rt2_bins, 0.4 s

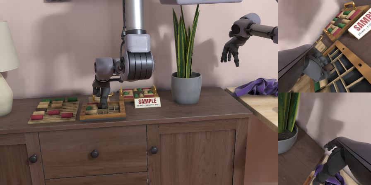R 301 -328 185, 0 1 -100, 100 0 0, 96, tips 15 -12 123, 26 105 124, 5 106 125, -16 106 122, -40 102 103. L 333 300 40, 3 15 -99, -98 20 0, 17, tips 15 -28 124, 22 -60 126, 5 -61 125, -12 -43 56, -28 -40 51. Base. Camera -1003 505 499, 92 -26 -29, -28 -96 -3

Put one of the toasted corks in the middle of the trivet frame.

0 128 128 128 128 128 128 0 128 128 128 128 128 128 128 128 128 128 128 128 128 128 128 129 128 125 106 133 128 201 127 134 129 128 123 129 128 125 129 128 129 128 128 129 128 128 128 128
